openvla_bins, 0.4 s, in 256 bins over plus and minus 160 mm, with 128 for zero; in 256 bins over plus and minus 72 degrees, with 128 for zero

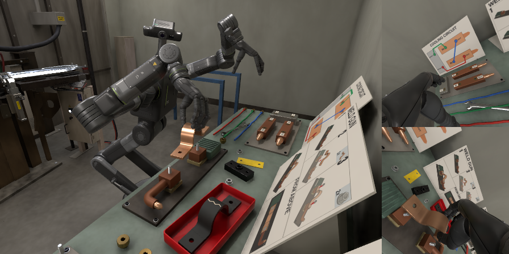R 1 -6 668, -19 98 2, 90 18 -40, 34, tips 15 23 124, 21 71 126, 5 73 126, -12 65 122, -28 67 109. L 256 -253 1002, -1 91 40, -96 -12 25, 96, tips 15 12 123, 21 -106 124, 4 -106 125, -13 -107 122, -28 -104 102. Base. Camera 437, 1 -92 -40

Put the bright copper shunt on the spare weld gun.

117 147 129 128 135 132 50 128 128 128 128 128 128 128 128 128 128 128 128 128 128 128 128 128 128 128 128 128 255 128 128 128 128 128 128 128 128 128 128 128 128 128 128 128 128 128 128
